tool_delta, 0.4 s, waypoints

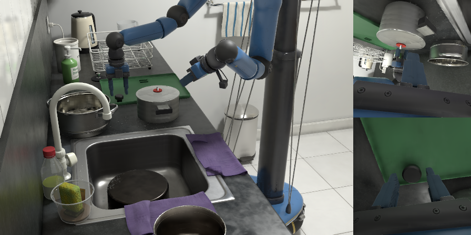R -255 678 1703, 0 100 0, 96 0 27, 52. L 23 546 1461, -62 64 45, -59 0 -81, 0. Base. Camera 1630, 0 43 90, 100 1 0

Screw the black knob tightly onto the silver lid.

R500500520500500500500 L501500501500500499501 B500500500
